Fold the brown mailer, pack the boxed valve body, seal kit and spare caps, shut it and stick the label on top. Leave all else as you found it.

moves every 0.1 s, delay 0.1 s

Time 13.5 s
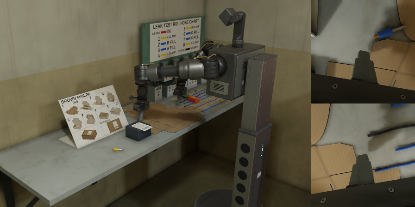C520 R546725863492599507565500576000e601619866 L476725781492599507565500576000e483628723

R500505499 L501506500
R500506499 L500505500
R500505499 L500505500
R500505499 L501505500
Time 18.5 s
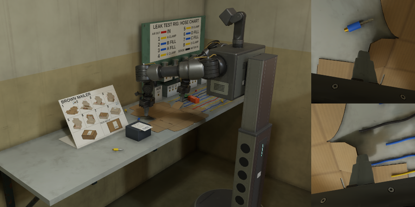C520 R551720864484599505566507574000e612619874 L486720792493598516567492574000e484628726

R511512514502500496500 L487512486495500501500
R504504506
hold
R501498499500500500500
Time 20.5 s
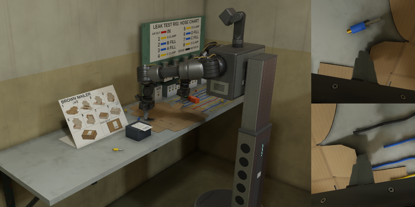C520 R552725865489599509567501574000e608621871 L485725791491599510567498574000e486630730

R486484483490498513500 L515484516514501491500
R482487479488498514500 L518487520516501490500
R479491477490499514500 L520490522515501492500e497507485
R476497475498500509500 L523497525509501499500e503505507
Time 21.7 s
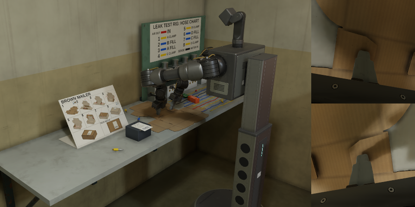C520 R531728841465594506564519575000e601630864 L507728815491593535568480570000e492639737

hold
R500501500
R501499501 L499498499
R507486507499500499500e505486507 L493486493499500499500
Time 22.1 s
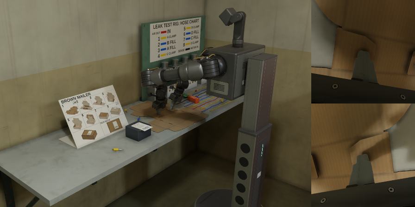C520 R531728841464593506564520575000e601630864 L507728815491593536568480570000e492639737

R513472515499500498500 L486472486498500499500
R518466520498500494500 L483466480494500498500
R522469519498500489500 L483469476489500498500
R526470519501500483500 L484470473483500499500
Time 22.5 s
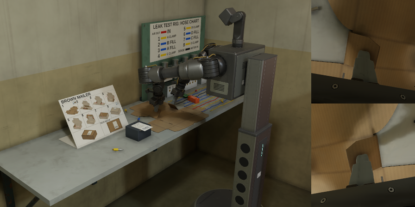C520 R536718847468595504564518574000e605622869 L502718810493595532568481571000e488632733

R530473518503501480500 L485473469480499500500e502462516
R536486517501501484500 L486487462484499500500e498469502
R543500517499500491500 L486501455491500498500e490487480
R548508518498500495500 L487508451495500497500
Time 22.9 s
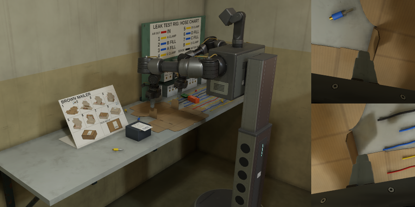C520 R548709854491599506567502574000e605611869 L495708796493599509567498574000e487618735

R547511518498500496500e534502521 L487510452496500497500
R546511517497500496500e534501519 L487512452497500497500
R546513517497500497500e536503517 L487513452497500497500
R542516513498500498500 L491516457
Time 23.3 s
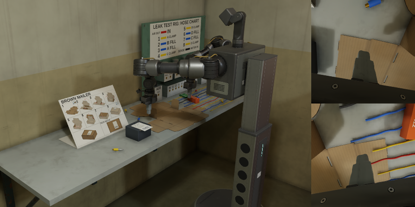C520 R569713862498600502567500574000e620611878 L490713775498600503567499574000e481619719

R538520510499500498500 L494520462498500499500
R534525505 L498525467499500499500
R529527502 L501527472
R517518500 L501518482e501515486
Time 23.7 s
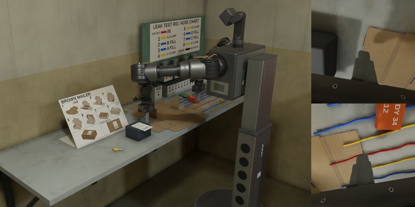C520 R586721866500600501567499574000e632616883 L487721758500600501567500574000e479624705

hold
hold
L500500501
R500501500 L500501501
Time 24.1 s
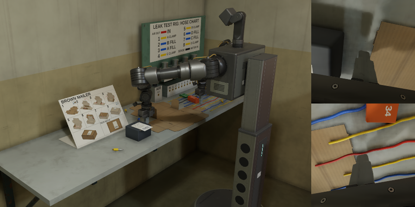C520 R590726866500600500567500574000e636619883 L487726754500600500567500574000e479627701

R499505499 L501505500
R497509498 L503509500
R497510498 L503510501
R498508498 L501508501
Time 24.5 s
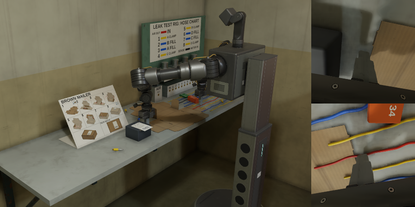C520 R589729866500600500567499574000e635621883 L488729754500600500567500574000e479629701

R499506498 L501506502
R498505497 L503505503
R496503495 L505503504
R495501494 L505501505
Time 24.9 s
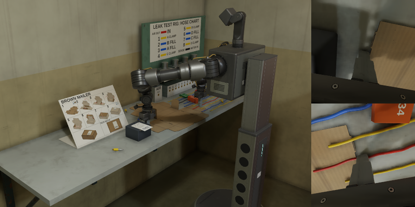C520 R589731865500600501567499574000e633623882 L489731755500600500567500574000e480631703

R496499496 L503499504
R496497496 L503497504
R496492495 L504492505
R495486494 L505486506
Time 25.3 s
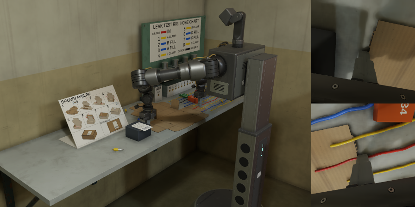C520 R588731865501600502567498574000e632623882 L489731755499600499567501574000e480631704

R493482493497499503500 L507482507502500498500
R491481491495499504500 L508481509504500496500
R489481489494500505500 L510481512506500494500
R487482487492500507500e512491504 L512482514508500493500
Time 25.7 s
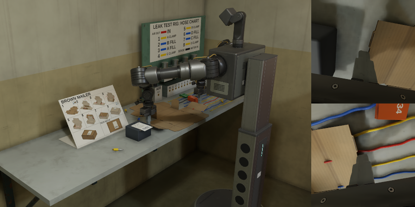C520 R587723863499600499567502574000e633619883 L490723756501600502567498575000e479627703

R486486485490499509500e519495505 L513486515510500491500
R488491488489499510500e521500505 L511492512511501490500
R501504502495500504500 L498504498505501495500
R516515514503500497500 L487515483497500502500
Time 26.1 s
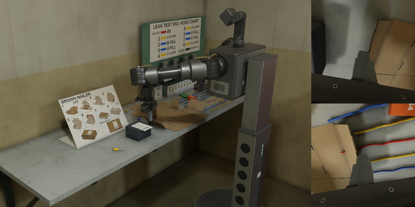C520 R584717860488599487566517573000e640616885 L494717760511598514566482573000e479625696

R523512505506500494500 L496512477493500505500
R525501487506500495500 L515502476493500506500
R525495472506500495500 L531495478495500506500
R522494464505500496500 L539494482496500505500e500498511
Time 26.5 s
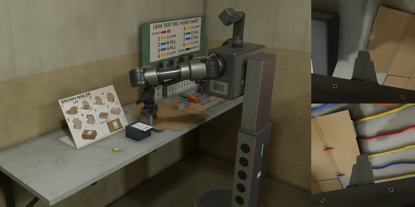C520 R593720859496600496567506574000e642617885 L495721751504600505567494574000e479626694

R513497459503500497500 L542498490496500503500e500501521
R505502458502500498500 L542502499e502502531
R500507458 L542506504e503500537
R499510462 L538509505
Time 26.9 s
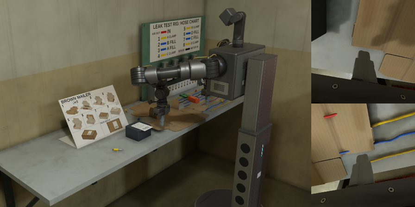C520 R598720841500600501567500574000e632618882 L514720748500600501567499574000e479626702

R499516471 L528516504
R498520483e484517491 L517521503
R498514493 L508514502
R499505498 L502505501
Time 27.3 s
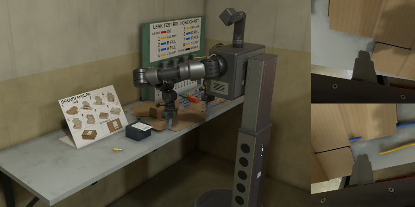C520 R597727830500600500567500574000e621626877 L524727749500600500567500574000e482632713

hold
hold
hold
hold
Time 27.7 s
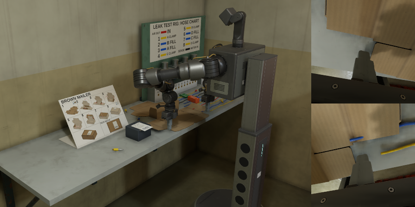C520 R597727830500600500567500574000e621627877 L524727749500600500567500574000e482633714

R499503498 L501503501
R499505497 L502505500
R500506496 L502506500
R500506496 L502506501
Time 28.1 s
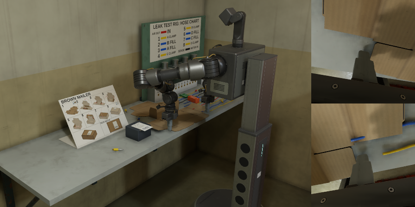C520 R597729829500600500567500574000e620628876 L525729749500600500567499574000e482634714

R499506496 L503506502
R497505496 L504505503
R496503495 L505503504
R495501494 L505501505
